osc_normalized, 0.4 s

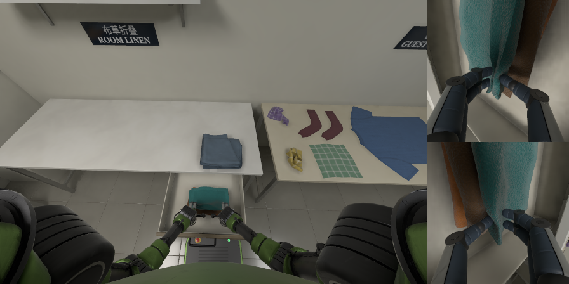R 318 -73 726, 62 -2 -78, 78 -2 62, 15, tips 0 -16 145, 12 16 146, -12 16 146. L 324 130 726, 62 -2 -78, -78 2 -62, 11, tips 0 12 143, 12 -15 146, -12 -17 147. Base. Head 0 55. Camera 103 0 1802, 57 0 -82, 0 -100 0

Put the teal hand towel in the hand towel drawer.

[-0.010, 0.000, 0.003, 0.000, 0.000, 0.000, 0.55, 0.000, -0.011, -0.004, 0.000, 0.015, -0.003, 0.000, 0.015, -0.001, -0.009, 0.001, -0.003, 0.000, 0.000, 0.000, 0.51, 0.000, 0.060, 0.010, 0.000, -0.050, 0.005, 0.000, -0.050, 0.007, 0.000, 0.000, 0.000, 0.000, 0.000]
